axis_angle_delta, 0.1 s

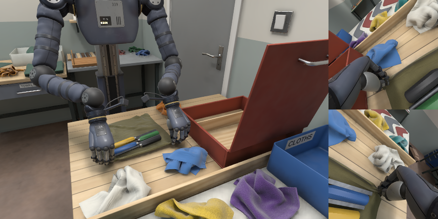R 593 -142 822, -2 0 -100, 100 -1 -2, 0, tips 15 41 125, 21 50 125, 3 49 126, -13 46 122, -27 49 109. L 589 114 822, -1 0 -100, -100 -4 1, 0, tips 16 -38 125, 22 -50 126, 2 -48 124, -12 -47 122, -27 -49 109. Base. Camera 1165 -195 1304, -81 37 -46, 41 91 1

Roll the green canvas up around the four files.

right position: -0.7 0.0 1.3; rotation: -0.32 -0.36 0.88 0.2; thumb: 0.5 3.8 -2.1; index: -0.2 -2.0 -1.0; middle: 0.2 -1.2 -0.7; ring: 0.0 0.0 0.0; little: 0.0 0.0 0.0
left position: -0.7 -0.1 1.3; rotation: -0.30 -0.87 -0.39 0.1; thumb: 0.4 -3.9 -2.2; index: -0.4 2.2 -1.2; middle: 0.3 0.8 -0.5; ring: 0.0 0.0 0.0; little: 0.0 0.0 0.0
base: 0.0 0.0 0.0
